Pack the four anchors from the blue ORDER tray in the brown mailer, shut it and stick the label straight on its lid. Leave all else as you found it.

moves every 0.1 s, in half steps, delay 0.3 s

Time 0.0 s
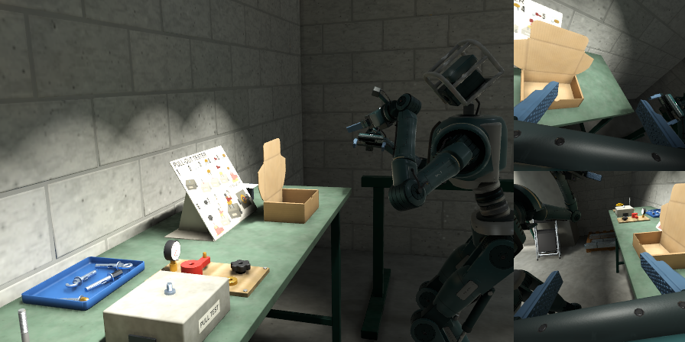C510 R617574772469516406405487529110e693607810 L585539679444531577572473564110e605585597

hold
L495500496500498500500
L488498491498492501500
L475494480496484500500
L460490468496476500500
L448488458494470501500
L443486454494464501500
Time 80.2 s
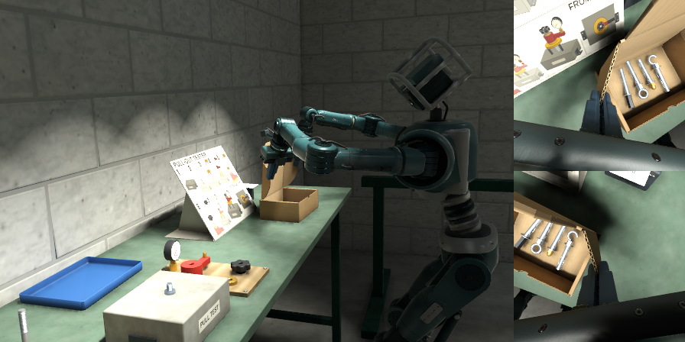C510 R535587746471596499480494598003e620549771 L506587682471587539585506552003e541553590

R504506484498534508500 L517504509506464503507
R504508484499534510500 L517506509507464505500
R504510484500534512500 L517506509509464504500
R504510484499534514500 L518508508511466507500
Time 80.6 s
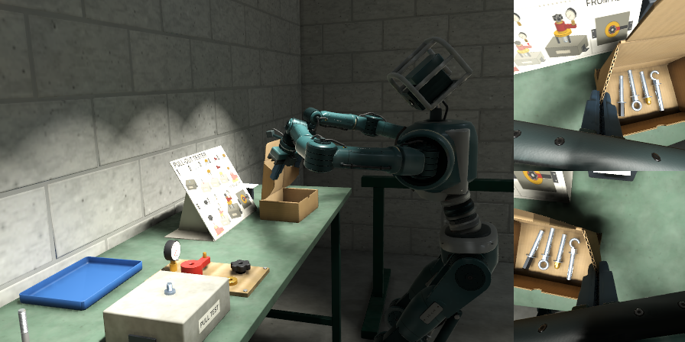C510 R536587742467594507507496600003e620549771 L509587684459585533568505573003e541552592

R506514483498532517500 L517510506510468510500
R510518485500528521500 L519514505513472514500
R514522487505522525500 L520518502516476519500
R515528489507516528500 L520524498517482525500
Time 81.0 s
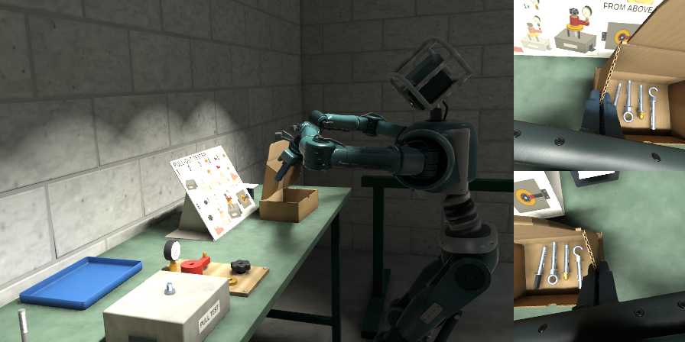C510 R537589738459590516532498595003e621550772 L513589686445579528548502588003e540552596

R516532491508510530500 L518528494516490528500e499518498
R516534495510504529500 L514528492514496529500
R515536498513500527500 L512530493514498529500
R513534499513498527500 L509528492513500530500
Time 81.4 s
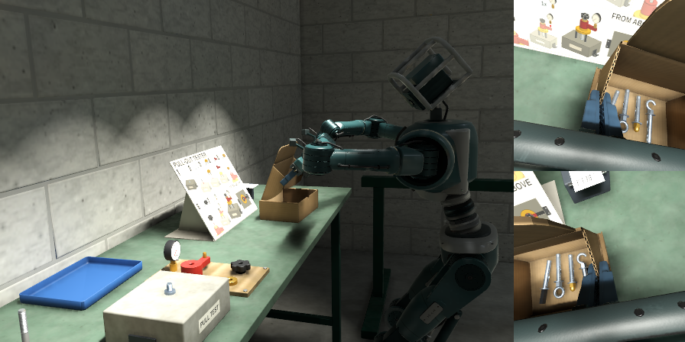C510 R540593735442577526543502590003e624553775 L518594686428563529537499593003e540556597

R512532500511498523500 L510524494509502527500e498512504
R508524502509498516500e507516505 L509518499506502518500e498466517
R506518503505500509500 L504510500503500510500e500438528
L501504497e502454520
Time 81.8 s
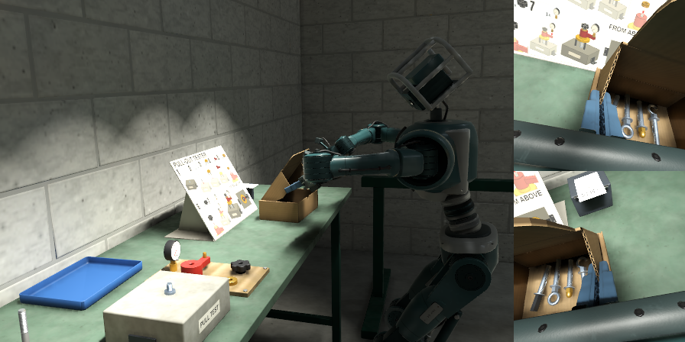C510 R543598734428561532542502591003e627558776 L521600685418544535538498592003e540562596

Le502482508
hold
hold
R502506503498500497519
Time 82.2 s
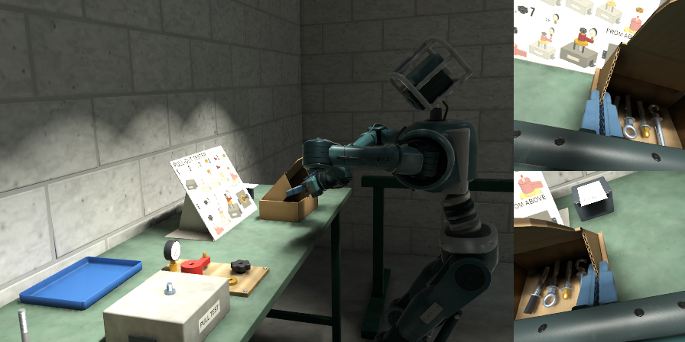C510 R544600734423555533541501591003e628560777 L521602684415537537539499592003e540553600

hold
hold
hold
hold
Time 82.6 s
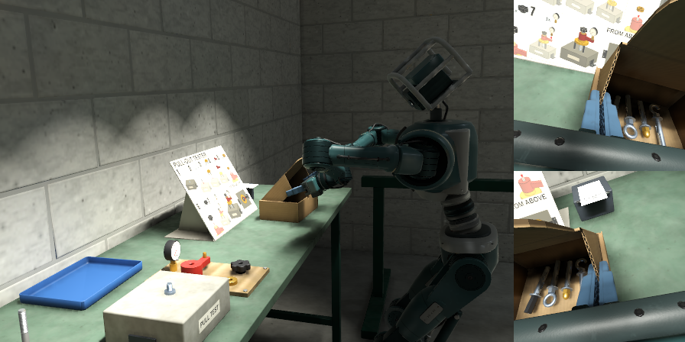C510 R544601734424555533541501591007e628560777 L521602684415538537539499592003e540553600

hold
R500498500
R509492495
R519482489
R534468487502500499500
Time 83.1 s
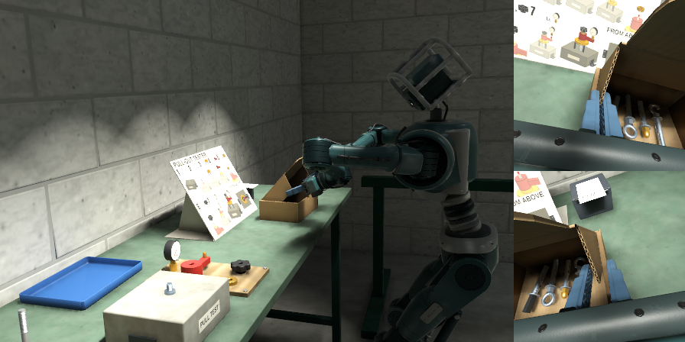C510 R544601734424556533541502591022e628560777 L521602684415538537539499592003e540552600

R543460491504496495500
R537462516507486489500
R525468543509478483503
R515470549511472482500
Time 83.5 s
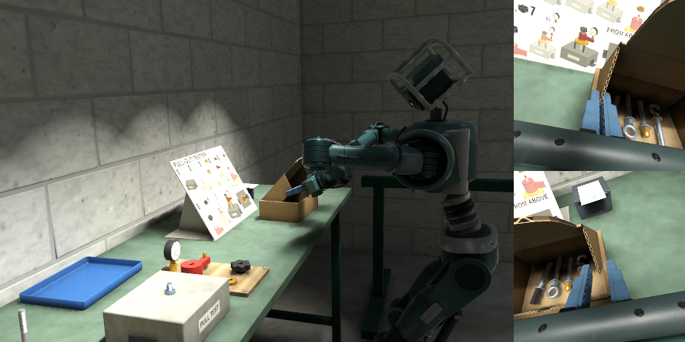C510 R551595732424557533540500592022e631557778 L521602684415538537539499592003e540552600

R507468540512472481505
R497462523512472481500e533468504
R488458507511472480506
R486456499513470479500
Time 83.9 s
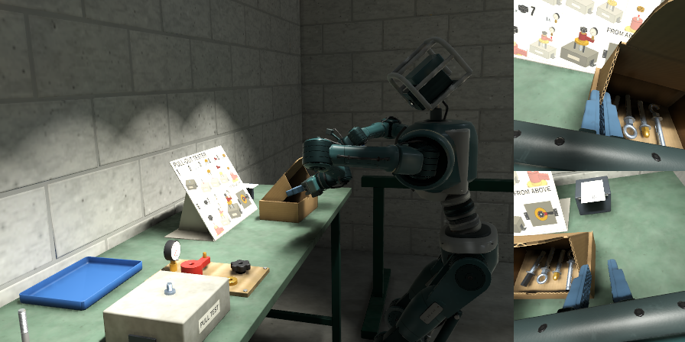C510 R555588741427564524520488597029e646552783 L521602684415538536539499592003e540553600

R485454495514470480506
R486454496512472481500
R485454497512472481506
R484456496512472481500
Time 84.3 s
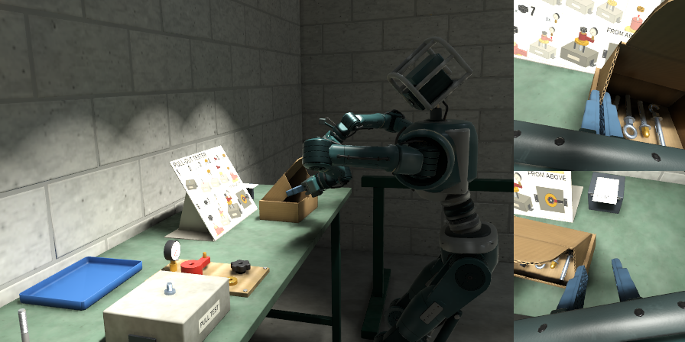C510 R552578742433573515496477597041e646545782 L521602684415538536539499592003e540552600

R484458493512472481505
R484466484514472480500
R479474473514472480504
R474484460512472481500
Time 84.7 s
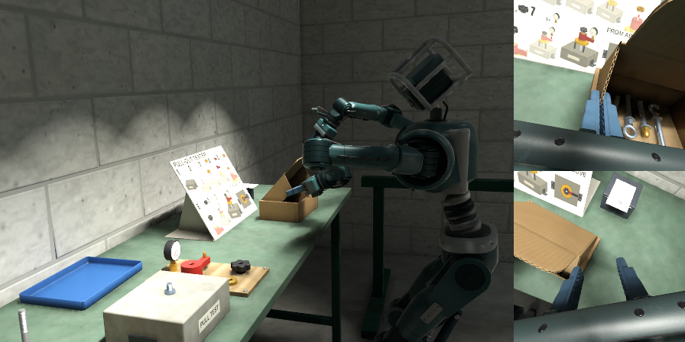C510 R548568741442581508471471591052e640539779 L521602684415538537539499592003e540552600

R471494450512472481505e442472460
R470498444512472481500
R470500441512472481505
R470500441512472481500
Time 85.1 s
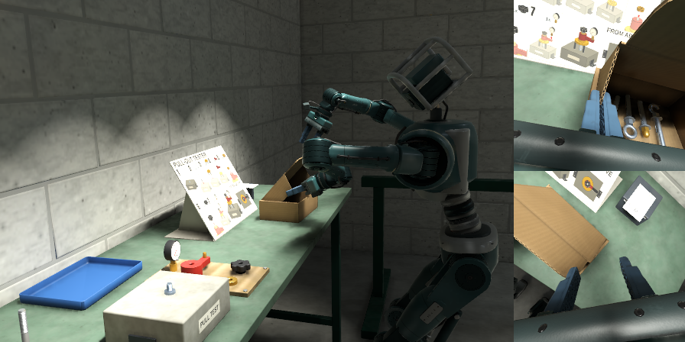C510 R544565734452588505450468581060e632535774 L521602684415538536539499592003e540552600

R469500442512472481504
R469500442512472481500
R470502444512472481504
R471504445512472481500
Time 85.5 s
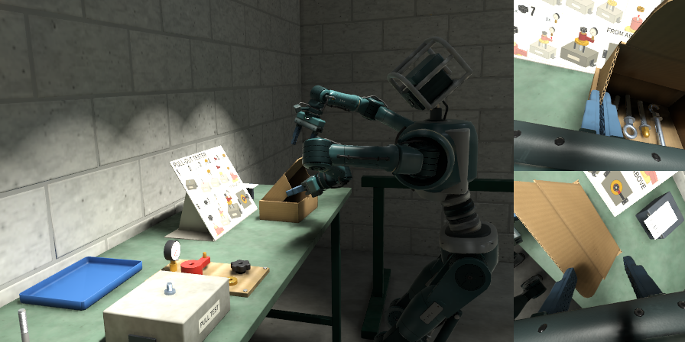C510 R536565720467594505427471562070e614530759 L521602684415538536539499592003e540552600

R475510450512474484500
R484528468508484491500
R494544485504494495500
R506548494
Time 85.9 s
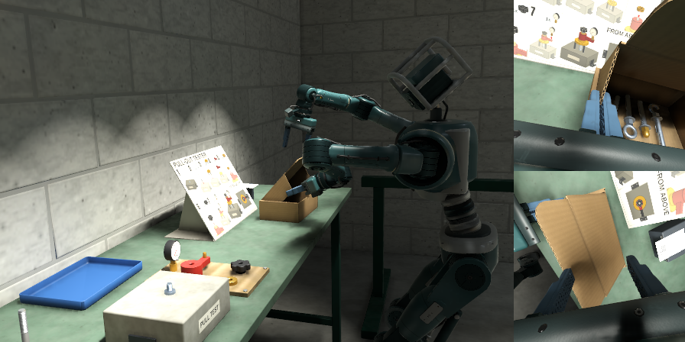C510 R531565709478597507414477545074e605529747 L521602684415538537539499592003e540552600

R512548493
R511552496
R504556500
R493554504
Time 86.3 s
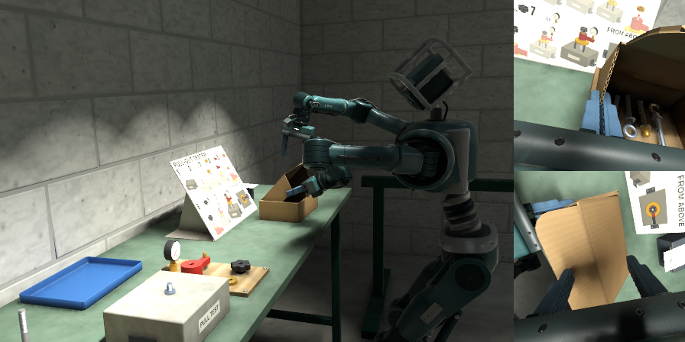C510 R531575705481598509410480540074e601532744 L521602684415538536539499592003e540553600

R484550509
R481540511
R483528510
R491512505
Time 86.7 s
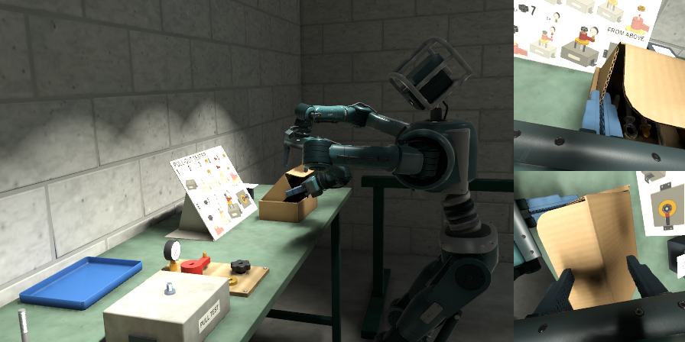C510 R531584705482598508410480540075e601536746 L521602684415538536539499592003e540553600

R503498501
R508490498
R510490497
R506494499
